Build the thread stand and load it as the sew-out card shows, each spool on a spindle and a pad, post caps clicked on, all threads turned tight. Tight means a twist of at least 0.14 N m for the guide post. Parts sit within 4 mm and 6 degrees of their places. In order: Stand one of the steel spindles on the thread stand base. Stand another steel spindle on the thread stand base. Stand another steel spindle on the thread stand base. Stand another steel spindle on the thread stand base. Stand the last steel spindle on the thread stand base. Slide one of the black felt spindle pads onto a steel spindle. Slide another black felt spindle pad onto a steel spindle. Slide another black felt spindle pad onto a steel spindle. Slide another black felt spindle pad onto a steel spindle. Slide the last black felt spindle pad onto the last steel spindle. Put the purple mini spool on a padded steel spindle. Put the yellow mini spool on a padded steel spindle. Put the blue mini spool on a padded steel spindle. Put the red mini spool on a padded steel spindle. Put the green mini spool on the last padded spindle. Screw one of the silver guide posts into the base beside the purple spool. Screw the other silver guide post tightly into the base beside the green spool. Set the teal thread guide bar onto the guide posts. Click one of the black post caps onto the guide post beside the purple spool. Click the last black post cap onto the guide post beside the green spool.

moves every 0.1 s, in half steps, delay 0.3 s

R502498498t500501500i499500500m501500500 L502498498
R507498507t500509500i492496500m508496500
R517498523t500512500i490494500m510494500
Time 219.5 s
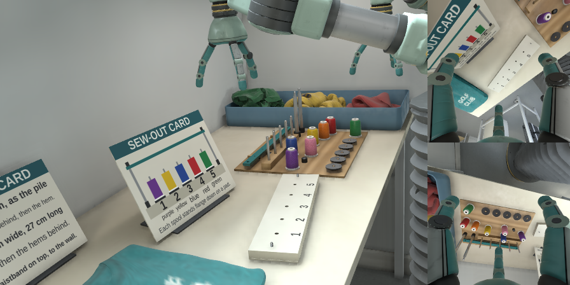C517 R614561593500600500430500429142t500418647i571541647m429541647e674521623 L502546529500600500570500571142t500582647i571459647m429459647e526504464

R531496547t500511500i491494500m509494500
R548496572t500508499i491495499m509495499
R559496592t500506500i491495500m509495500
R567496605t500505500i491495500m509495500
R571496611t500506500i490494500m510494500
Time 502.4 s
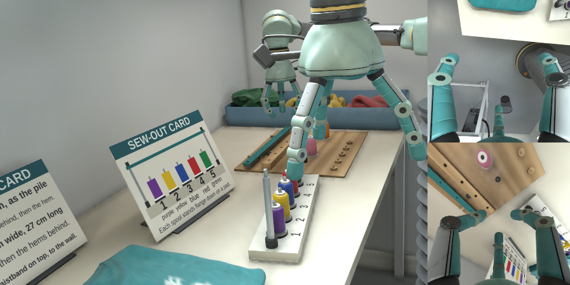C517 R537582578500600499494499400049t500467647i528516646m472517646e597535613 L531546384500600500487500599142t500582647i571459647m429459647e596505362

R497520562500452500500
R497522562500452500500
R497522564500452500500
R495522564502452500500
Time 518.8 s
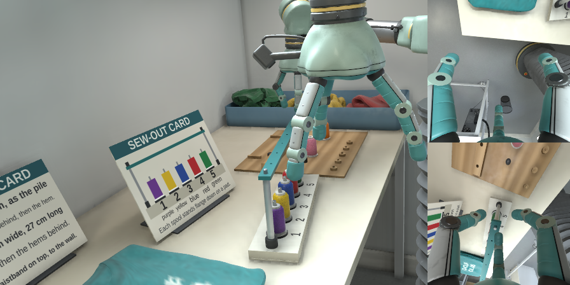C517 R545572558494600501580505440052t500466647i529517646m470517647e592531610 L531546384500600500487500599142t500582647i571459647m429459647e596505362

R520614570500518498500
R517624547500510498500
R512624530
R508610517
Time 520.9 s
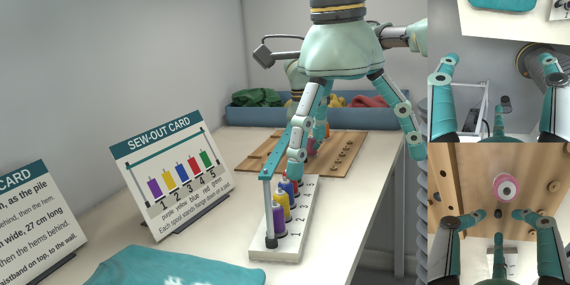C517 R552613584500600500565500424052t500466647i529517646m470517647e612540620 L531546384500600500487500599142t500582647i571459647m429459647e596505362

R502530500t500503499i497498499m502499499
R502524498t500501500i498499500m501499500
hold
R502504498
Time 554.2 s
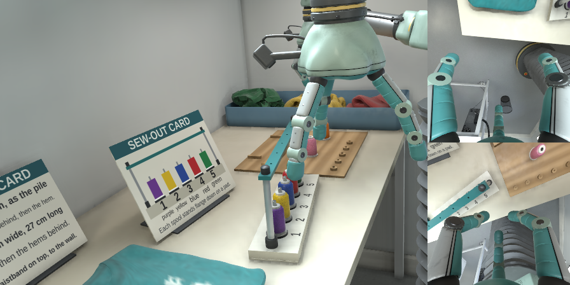C517 R557555544499600500598501518039t500472647i524514646m476514646e586520604 L531546384500600500487500599142t500582647i571459647m429459647e596505362

hold
hold
hold
hold
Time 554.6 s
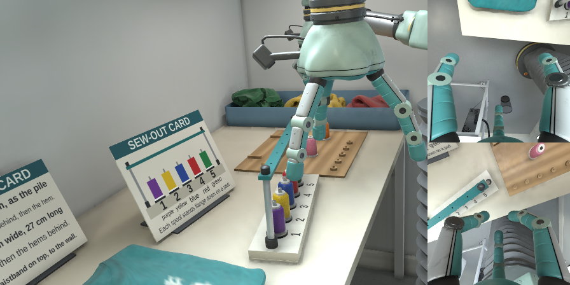C517 R558555544500600500598500518039t500472647i524514646m476514646e586520604 L531546384500600500487500599142t500582647i571459647m429459647e596505362

hold
hold
hold
hold
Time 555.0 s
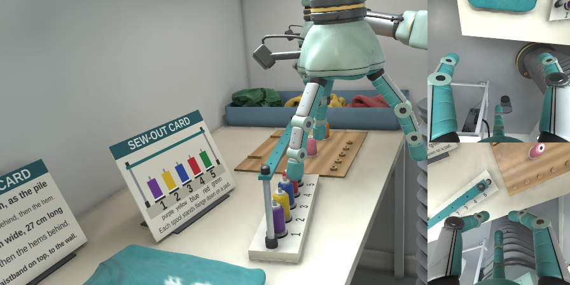C517 R558555544500600500598500518039t500472647i524514646m476514646e586520604 L531546384500600500487500599142t500582647i571459647m429459647e596505362

done
